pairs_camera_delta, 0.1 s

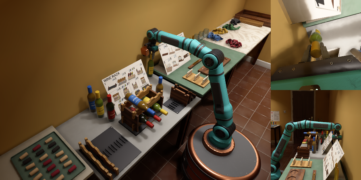R 145 -304 1755, -1 77 64, 72 45 -53, 29. Base. Camera 1085, 1 -77 -64

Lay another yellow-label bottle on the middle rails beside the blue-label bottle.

position x=-1 y=-2 z=-1 rotation rx=-0.1 ry=+0.1 rz=-0.1 grip=-28 | base forward=+0 left=+0 turn_left=+0.0
